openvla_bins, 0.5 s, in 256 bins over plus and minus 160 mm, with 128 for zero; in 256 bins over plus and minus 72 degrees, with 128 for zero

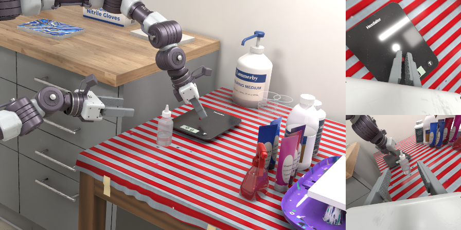R -131 -21 1587, 86 5 51, 45 39 -80, 66. L 101 8 1816, 48 79 38, 6 40 -91, 10. Camera 1507, 9 -91 -40

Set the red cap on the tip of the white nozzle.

128 128 128 128 128 128 162 103 71 73 128 134 131 0
